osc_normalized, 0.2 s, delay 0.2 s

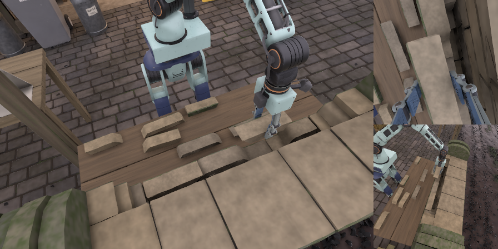R 601 125 308, -1 1 -100, 100 0 -1, 59. Base. Camera 918 -203 919, -57 13 -81, 36 93 -10

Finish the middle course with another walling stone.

[0.016, 0.000, -0.002, 0.000, 0.000, 0.000, 0.35, 0.000, 0.000, 0.000]
